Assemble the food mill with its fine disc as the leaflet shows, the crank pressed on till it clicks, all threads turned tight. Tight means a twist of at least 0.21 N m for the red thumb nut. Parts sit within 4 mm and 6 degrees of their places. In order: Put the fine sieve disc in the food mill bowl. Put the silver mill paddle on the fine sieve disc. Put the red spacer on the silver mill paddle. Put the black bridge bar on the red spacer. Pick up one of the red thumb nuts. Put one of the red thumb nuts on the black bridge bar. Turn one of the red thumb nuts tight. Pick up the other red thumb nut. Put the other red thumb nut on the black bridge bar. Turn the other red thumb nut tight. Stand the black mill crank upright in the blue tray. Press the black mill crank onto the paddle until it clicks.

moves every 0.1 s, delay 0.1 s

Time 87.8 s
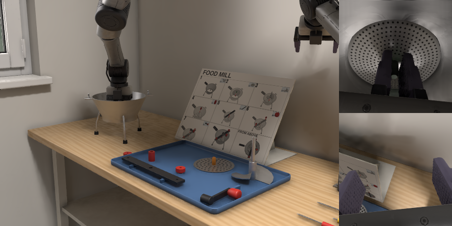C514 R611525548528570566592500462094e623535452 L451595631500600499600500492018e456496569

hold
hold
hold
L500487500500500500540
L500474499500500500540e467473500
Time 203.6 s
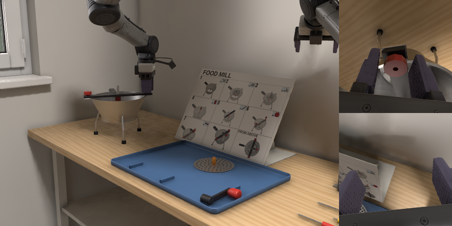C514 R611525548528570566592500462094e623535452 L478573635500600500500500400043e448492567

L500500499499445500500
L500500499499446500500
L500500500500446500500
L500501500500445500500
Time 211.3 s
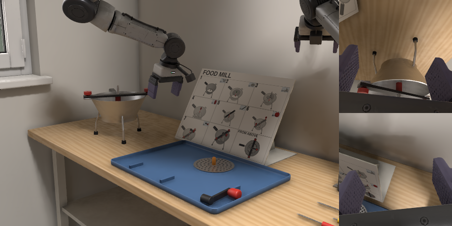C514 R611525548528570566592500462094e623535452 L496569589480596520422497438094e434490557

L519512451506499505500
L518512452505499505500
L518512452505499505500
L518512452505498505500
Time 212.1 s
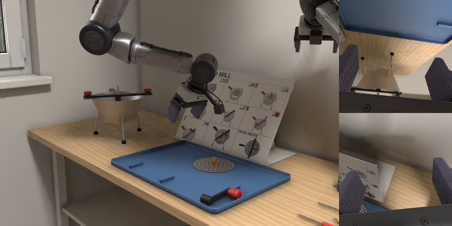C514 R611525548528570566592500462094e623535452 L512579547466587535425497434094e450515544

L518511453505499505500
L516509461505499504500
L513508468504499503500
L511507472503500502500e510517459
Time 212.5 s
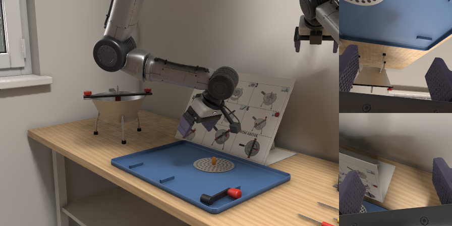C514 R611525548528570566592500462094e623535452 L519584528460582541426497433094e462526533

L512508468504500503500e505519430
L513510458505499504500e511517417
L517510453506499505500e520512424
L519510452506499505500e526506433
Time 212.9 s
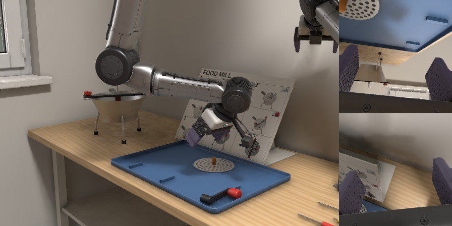C514 R611525548528570566592500462094e623535452 L524587514455577546427498432094e467533509

L519511451506499504500e528501436
L518511451506500504500e529496437
L517510454505500504500e530492442
L515509460505500504500e529489451
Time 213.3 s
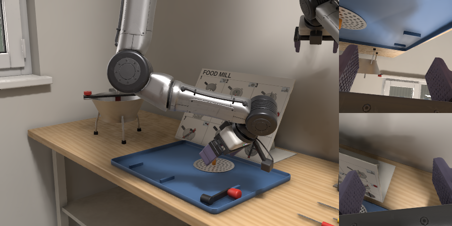C514 R611525548528570566592500462094e623535452 L532592493450569552428499431094e479534481

L512507470504499503500e524490464
L508504480e517493477
L504502489501500500500e509495487
hold
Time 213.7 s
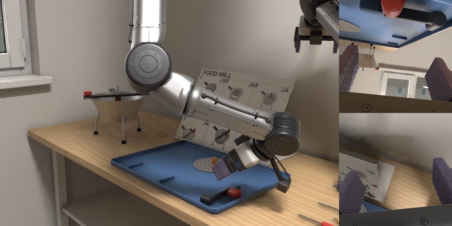C514 R611525548528570566592500462094e623535452 L537595480446564555429499430094e489530465

hold
hold
L500500500
L502506503500500500460e505500498
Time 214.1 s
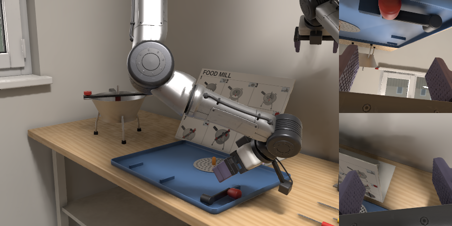C514 R611525548528570566592500462094e623535452 L538595479446564555428500430094e490530463

L505516509500499500460e513500498
L506523512500499500460e518501502
L505524509
L503523505500500500460
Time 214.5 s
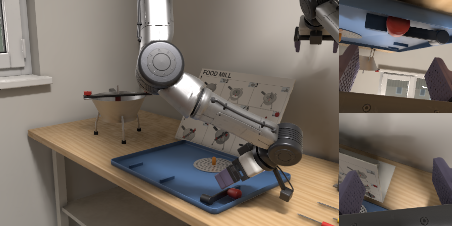C514 R611524548528570566592500462094e623535452 L539602482446563555429500430088e494530463

L501522502499500500461
L500517501
L500508500
hold
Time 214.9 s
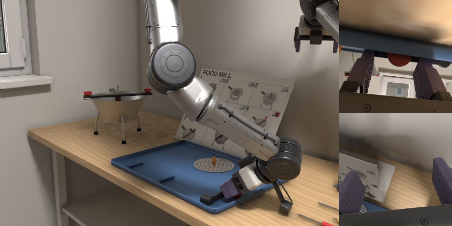C514 R611524548528570566592500462094e623535452 L540610483445564555429499430052e501531466

hold
L500500500500500500460
L500500500500500500460
L500500500500500500465
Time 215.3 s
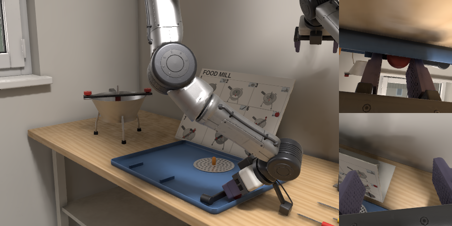C514 R611525548528570566592500462094e623535452 L540610483445564554429499430031e501531466

hold
hold
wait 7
L500492500499501500500
L500484499496502501500
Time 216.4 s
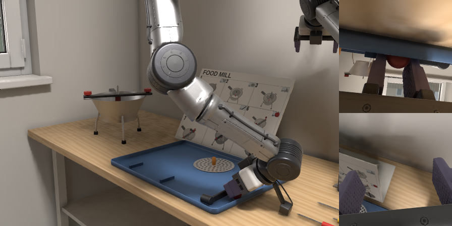C514 R611525548528570566592500462094e623535452 L540610483445564554429499430026e501531466

L500486498490503503500
L500491499485504505500
L500494500483505505500
L500495498482506505500
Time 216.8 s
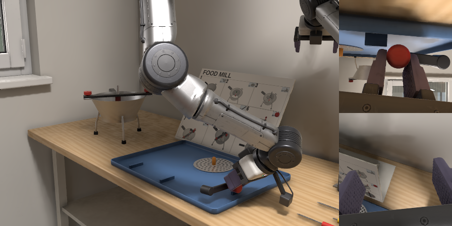C514 R611525548528570566592500462094e623535452 L540605483445569548426488433026e496530465

L500496498482506504500
L501496500483506503500
L500497502483507503500
L501498502482507502500
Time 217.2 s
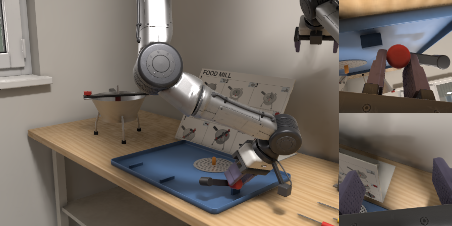C514 R611525548528570566592500462094e623535452 L540603482445576534422467446026e493531465

L502499503482507501500
L502499504482507501500
L502500505483507500500
L502500505483508500500
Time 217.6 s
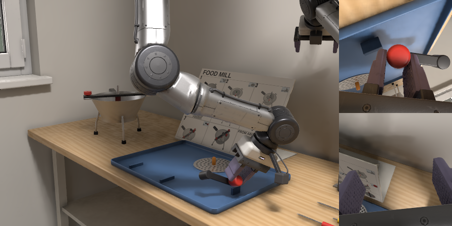C514 R611525548528570566592500462094e623535452 L541602483446582519418453466026e491532468

L502500505483508499500
L502500505483508498500
L502500505483508498500
L502500504483508497500
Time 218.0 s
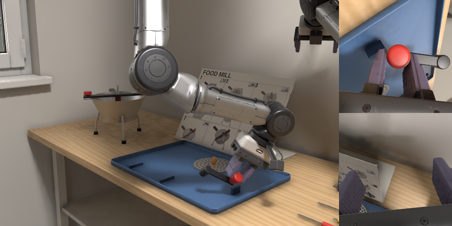C514 R611525548528570566592500462094e623535452 L542602485448585504415449488026e490533472

L502500504483508496500
L502500505483508496500
L503500505483508496500
L503499504483508495500
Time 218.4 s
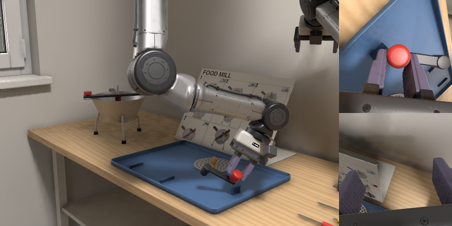C514 R611525548528570566592500462094e623535452 L542602487452587488412453511026e490534477

L502499505484508494500
L502499505484508493500
L502499505484508493500
L503500505485508493500
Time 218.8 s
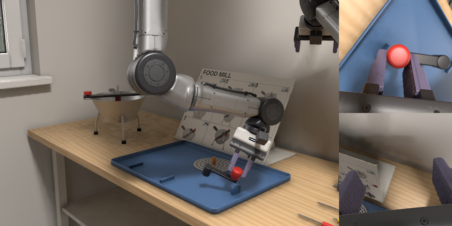C514 R611524548528570566592500462094e623535452 L543602489457586472412466532026e489535482

L503501504485508492500
L502502502485508491500
L501503500485507490500
L500505499486506491500
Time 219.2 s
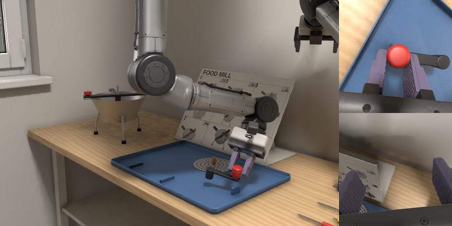C514 R611525548528570566592500462094e623535452 L545602491463583458414486548026e489536487

L501509499492504494500
L501511500
L500507500
L500503500500500500500
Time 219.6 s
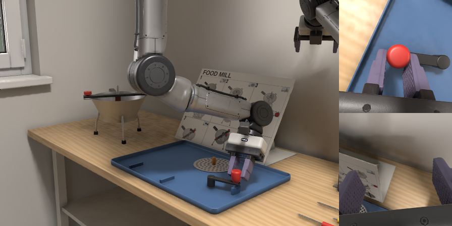C514 R611525548528570566592500462094e623535452 L545606491467580450416500554026e489537490

L500500500
hold
L500500500500500500516
hold
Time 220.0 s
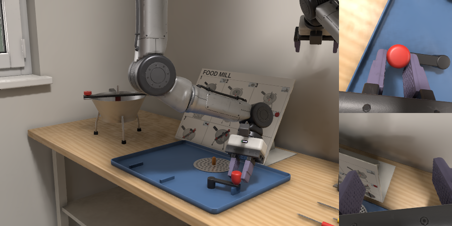C514 R611525548528570566592500462094e623535452 L545606491467580450416500554026e489537490

L500500500
hold
hold
hold
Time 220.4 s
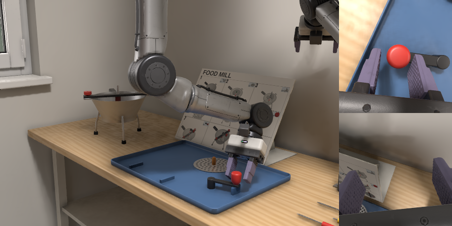C514 R611525548528570566592500462094e623535452 L545607491467580450416500554042e489537490

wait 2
L500487500e497500494
L500475500501499500540
L500472500506492503540
L500476502512484505540
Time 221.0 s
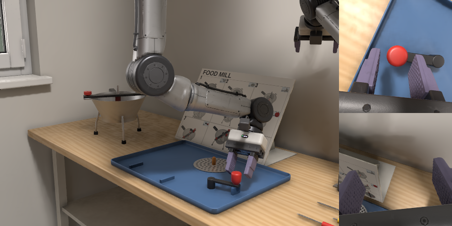C514 R611525548528570566592500462094e623535452 L545601490468580450416500554042e487537488

L499480502517478506540
L496485502519474507535e490493472
L492492504519472506500e489491471
L488497506518471505500
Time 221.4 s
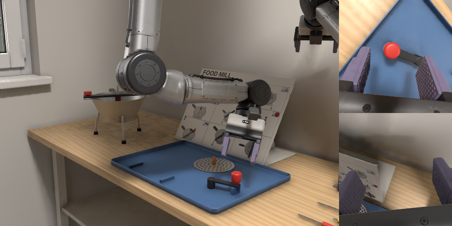C514 R611524548528570566592500462094e623535452 L544593491474588460405483525069e483534479

L484501508517470504500
L483504508517470502500
L482505507516470501500
L482504507515470500500e488485470
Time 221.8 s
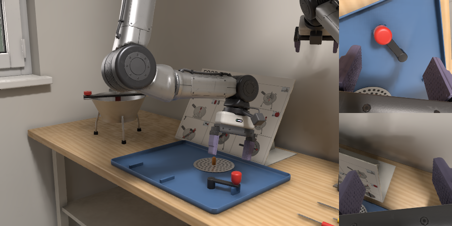C514 R611525548528570566592500462094e623535452 L538592494484595475405478477086e476530468

L482504508515469498500e491483468
L483504508514469497500
L482503508513469496500
L484503507511472496500
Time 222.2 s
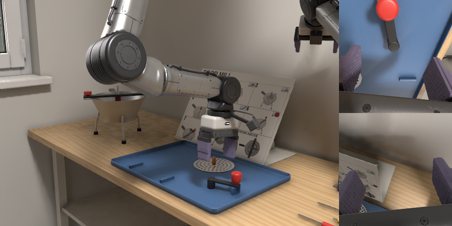C514 R611525548528570566592500462094e623535452 L531594498494599490426489434086e471523455

L490502504507482497500
hold
hold
hold
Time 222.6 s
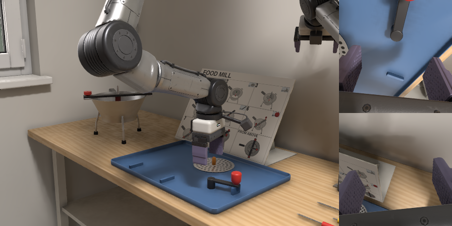C514 R611524548528570566592500462094e623535452 L526595500500600500447500415086e470518449

L502509499500501500460
L503519498500500500460
L504525498500500500460
L504526498e509507506
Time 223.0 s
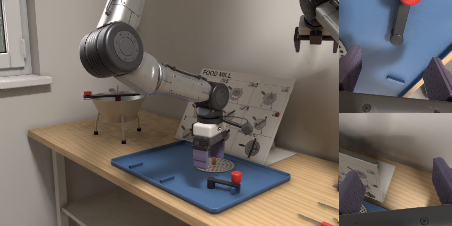C514 R611525548528570566592500462094e623535452 L527599499500600500447500415086e471520450

L503525499500501500460e509506506
L502522498499500500467
L501519499
L500516500500500500500
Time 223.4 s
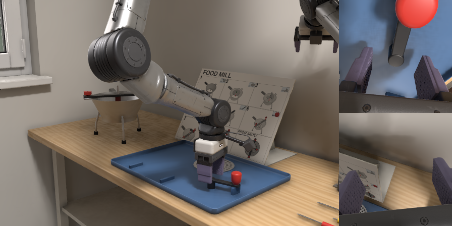C514 R611524548528570566592500462094e623535452 L528610499500600500446500416055e475522453

L500510500
hold
hold
L500499500500500500460
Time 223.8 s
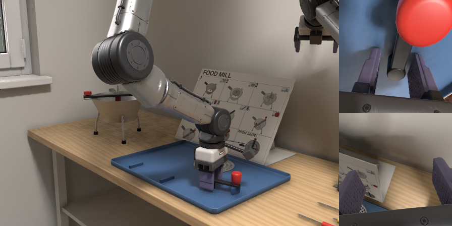C514 R611525548528570566592500462094e623535452 L528614499499600500446500416040e476524455

hold
hold
hold
hold
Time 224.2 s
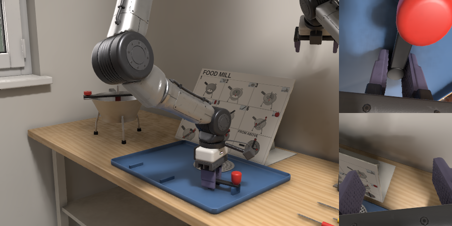C514 R611525548528570566592500462094e623535452 L528614499499600500446500416022e476524454

hold
L500490500
L499478501
L497469503500503500500
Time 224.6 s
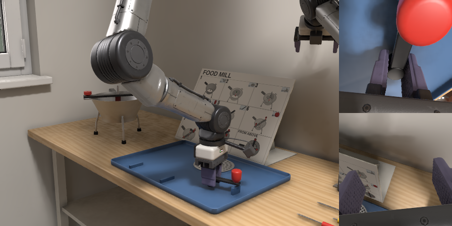C514 R611524548528570566592500462094e623535452 L528611499500600500446500416021e475523454

L495466509500505500500
L487471523500506500500
L478478537500506500500e479504519
L473482545500507500500e477506526
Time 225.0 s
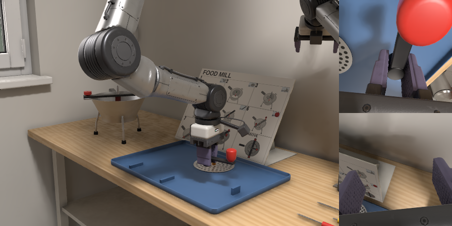C514 R612525548528570566592500462094e623535452 L524598505500600500440500420021e469521454

L472483545500507500500e477506529
L473483545500507500500e476506531
L473482545500507500500e477504533
L473482545500507500500e477503534
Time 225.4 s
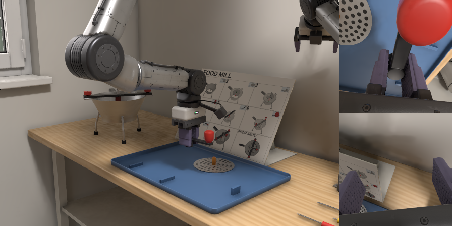C514 R611525548528570566592500462094e623535452 L513591524500600500432500426021e459524465

L473483544500507500500e478501534
L473483544500507500500e479499534
L473482544500507500500e480497535
L473483544500506500500
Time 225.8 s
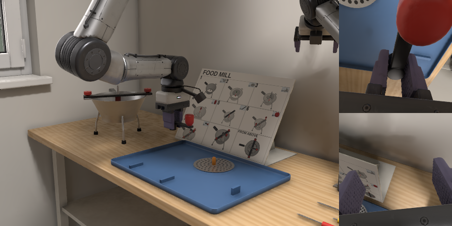C514 R611524548528570566592500462094e623535452 L501583543500600500425500434021e450524480

L473483544500506500500
L473483544500507500500
L473482545500507500500e484492535
L473482545500507500500e487492533
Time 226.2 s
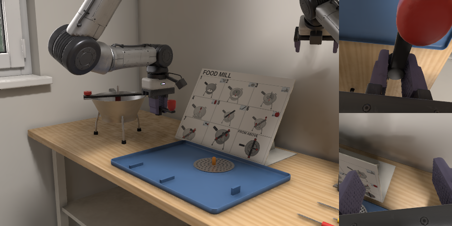C514 R611525548528570566592500462094e623535452 L490576562500600500419500442021e441522495

L473482544500507500500e488490533
L473482544501507501500
L473482544501506500500
L473483544500507500500
